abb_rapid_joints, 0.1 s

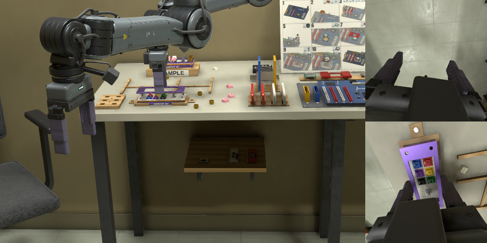R joints -5 10 -29 94 -49 -82 63, 295 -81 51, 0 0 -100, 27 -96 0, 59. L joints -1 2 70 101 5 -103 -75, 166 627 169, 0 0 -100, 0 -100 0, 94. Torso joints 583. Base. Camera -470 1595 616, 36 -87 -35, -93 -37 -5
T_ROB_R: MoveAbsJ [-5.3,10.3,-29.2,94.2,-49.4,-81.7,63.5], vmax, fine, tool0;
T_ROB_R: g_MoveTo 59.1;
T_ROB_L: MoveAbsJ [-0.5,2.1,69.8,100.9,5.3,-102.8,-74.9], vmax, fine, tool0;
T_ROB_L: g_MoveTo 94.0;
Set_torso [583.2];
Set_base [0.0,0.0,0.0];

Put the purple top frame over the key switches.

T_ROB_R: MoveAbsJ [-5.3,10.5,-29.5,94.2,-49.2,-81.5,63.5], vmax, fine, tool0;
T_ROB_R: g_MoveTo 53.6;
Set_base [-0.1,0.0,0.0];
